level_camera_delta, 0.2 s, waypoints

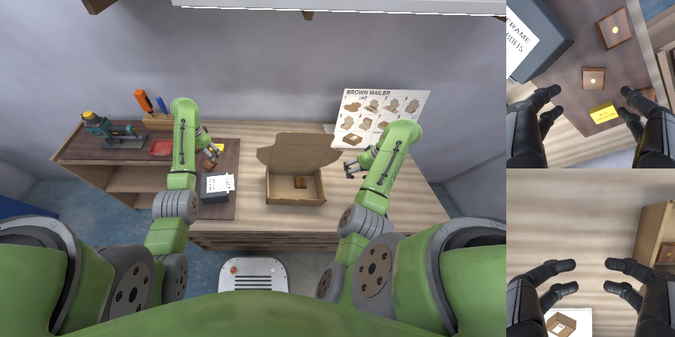R 447 605 366, 0 100 4, -100 0 0, 37, tips 18 -26 130, 18 26 130, -18 26 131, -18 -26 131. L -201 614 474, 6 100 8, -84 1 55, 88, tips 19 52 147, 18 -52 147, -18 -51 147, -18 52 147. Base. Head 0 57. Camera 729, 2 84 54, 100 -2 0

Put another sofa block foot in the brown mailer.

R501500500500500500500t500500500i500500500m500500500r500500499 L497518502501500501499t500500500i500500500m500500500r500500500 B500500500 E500500
